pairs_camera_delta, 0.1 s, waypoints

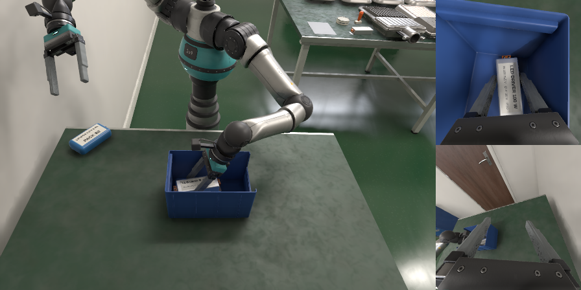R -353 -146 713, 23 95 -21, -91 29 29, 80. L -75 120 893, -55 65 53, -24 -73 64, 53. Camera 737, 7 -72 -69

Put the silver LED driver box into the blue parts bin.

R: position x=+1 y=+0 z=+0 | L: position x=+21 y=-41 z=-36 rotation rx=-0.1 ry=-0.1 rz=-0.4
